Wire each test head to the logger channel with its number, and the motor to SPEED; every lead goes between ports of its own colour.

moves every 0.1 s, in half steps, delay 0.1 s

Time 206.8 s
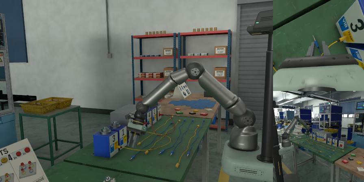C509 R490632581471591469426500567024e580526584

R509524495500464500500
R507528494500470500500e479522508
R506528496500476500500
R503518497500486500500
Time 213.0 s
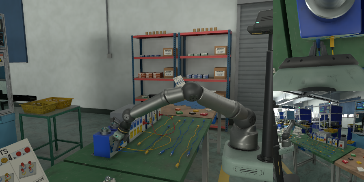C509 R466637585461590517540500592012e568549549

R481500509
R491500505500500504500
R500500500499500502500
R503500499
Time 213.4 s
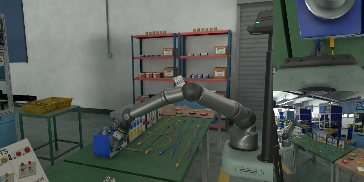C509 R466637585461591517540500592012e568549549

hold
hold
R502500501501500498511
hold
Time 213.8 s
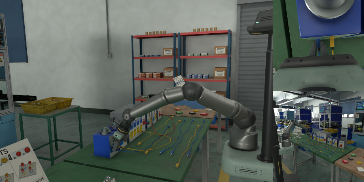C509 R466637585461590517540500592013e568549549

hold
R503500499
hold
hold
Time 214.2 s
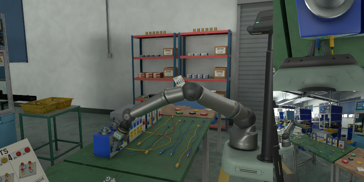C509 R466637585461591517540500592023e568549549

hold
R512470503500504500500
R524442510500508500500
R538438537499516502500e528462491
R547454567500524500500e525466498
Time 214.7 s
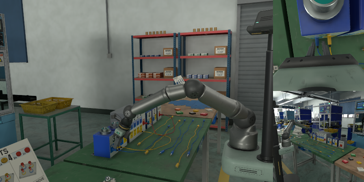C509 R469631586462591518543500590023e571544548

R553470583500528500500e518470508
R556484590500528500500
R558496591501528498500
R561500590501528498500
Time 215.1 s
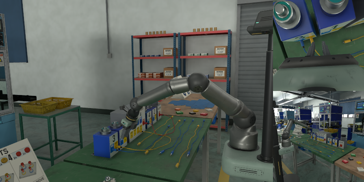C509 R480624603465590525560501580023e575538550

R561500590500526500500
R560500592500526500500e500492520
R558500591500528500500
R560500588501528498500
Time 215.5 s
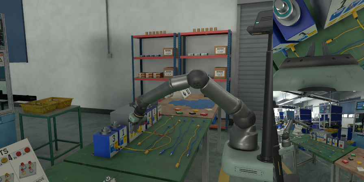C509 R494624623472591531575501566023e576534554

R561500590501528498500
R559500589500526500500
R560500588500526500500
R561498590500528500500e486506531
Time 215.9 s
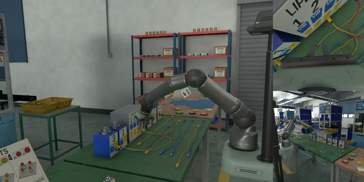C509 R507624643479591537587500549023e575533561

R559500589500528500500e484512532
R560502588501526498500
R562500588501526498500
R559500589500526500500
